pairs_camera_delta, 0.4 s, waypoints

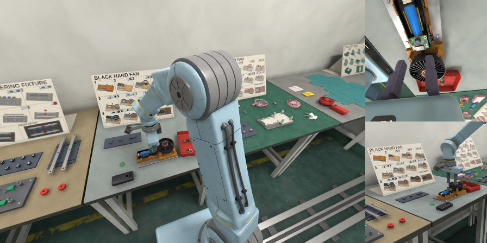R -134 94 646, 0 75 66, -31 -63 72, 35. Base. Camera 584, 0 -75 -66

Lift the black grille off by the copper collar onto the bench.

position x=+45 y=-18 z=+17 rotation rx=+0.4 ry=-0.6 rz=-0.5 grip=-1
